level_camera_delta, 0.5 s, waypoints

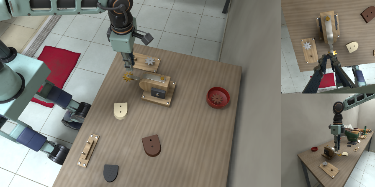R -77 615 454, 1 100 0, -20 1 -98, 15. Base. Camera 746, -5 88 47, 100 6 0

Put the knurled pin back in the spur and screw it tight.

R486508486500450502485 B500500500
